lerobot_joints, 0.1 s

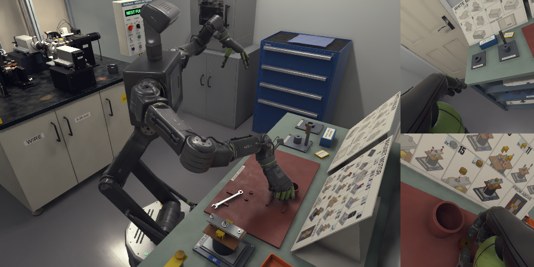R joints 78 47 -99 97 42 -78 102, 543 -288 12, 0 0 -100, 75 -66 0, 9, tips 17 29 107, 18 63 108, 6 44 74, -10 40 66, -22 39 60. L joints 68 80 -25 137 89 -101 52, 333 303 306, 0 0 -100, -100 0 0, 96, tips 15 12 123, 21 -106 124, 4 -106 125, -13 -107 122, -28 -104 102. Torso joints 439. Base. Camera 376 -1083 775, -13 84 -53, 99 15 -1
{"right_j1.pos": 77.8, "right_j2.pos": 47.2, "right_j3.pos": -98.8, "right_j4.pos": 96.6, "right_j5.pos": 41.6, "right_j6.pos": -78.4, "right_j7.pos": 102.2, "right_grip.pos": 9, "right_thumb_x.pos": 17.5, "right_thumb_y.pos": 29.5, "right_thumb_z.pos": 107.0, "right_index_x.pos": 17.9, "right_index_y.pos": 63.3, "right_index_z.pos": 108.4, "right_middle_x.pos": 6.2, "right_middle_y.pos": 43.6, "right_middle_z.pos": 73.8, "right_ring_x.pos": -10.2, "right_ring_y.pos": 40.1, "right_ring_z.pos": 66.3, "right_little_x.pos": -21.7, "right_little_y.pos": 38.8, "right_little_z.pos": 59.8, "left_j1.pos": 68.5, "left_j2.pos": 80.0, "left_j3.pos": -24.9, "left_j4.pos": 136.9, "left_j5.pos": 89.2, "left_j6.pos": -101.1, "left_j7.pos": 51.6, "left_grip.pos": 100, "left_thumb_x.pos": 15.0, "left_thumb_y.pos": 12.0, "left_thumb_z.pos": 123.1, "left_index_x.pos": 21.1, "left_index_y.pos": -105.7, "left_index_z.pos": 124.2, "left_middle_x.pos": 4.0, "left_middle_y.pos": -106.2, "left_middle_z.pos": 125.3, "left_ring_x.pos": -12.6, "left_ring_y.pos": -106.9, "left_ring_z.pos": 121.5, "left_little_x.pos": -28.2, "left_little_y.pos": -104.4, "left_little_z.pos": 102.2, "t1.pos": 438.8, "forward.pos": 0.0, "left.pos": 0.0, "turn_left.pos": 0.0}

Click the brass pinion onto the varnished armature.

{"right_j1.pos": 77.8, "right_j2.pos": 47.2, "right_j3.pos": -98.8, "right_j4.pos": 96.6, "right_j5.pos": 41.7, "right_j6.pos": -78.4, "right_j7.pos": 102.2, "right_grip.pos": 0, "right_thumb_x.pos": 18.5, "right_thumb_y.pos": 36.9, "right_thumb_z.pos": 103.3, "right_index_x.pos": 19.4, "right_index_y.pos": 55.5, "right_index_z.pos": 104.1, "right_middle_x.pos": 6.2, "right_middle_y.pos": 43.6, "right_middle_z.pos": 71.4, "right_ring_x.pos": -10.2, "right_ring_y.pos": 40.1, "right_ring_z.pos": 63.4, "right_little_x.pos": -20.7, "right_little_y.pos": 39.8, "right_little_z.pos": 57.9, "left_j1.pos": 68.5, "left_j2.pos": 80.0, "left_j3.pos": -24.9, "left_j4.pos": 136.9, "left_j5.pos": 89.3, "left_j6.pos": -101.1, "left_j7.pos": 51.6, "left_grip.pos": 100, "left_thumb_x.pos": 15.0, "left_thumb_y.pos": 12.0, "left_thumb_z.pos": 123.1, "left_index_x.pos": 21.1, "left_index_y.pos": -105.6, "left_index_z.pos": 124.2, "left_middle_x.pos": 4.0, "left_middle_y.pos": -106.2, "left_middle_z.pos": 125.3, "left_ring_x.pos": -12.6, "left_ring_y.pos": -106.9, "left_ring_z.pos": 121.5, "left_little_x.pos": -28.2, "left_little_y.pos": -104.3, "left_little_z.pos": 102.2, "t1.pos": 438.8, "forward.pos": 0.1, "left.pos": 0.1, "turn_left.pos": 0.0}
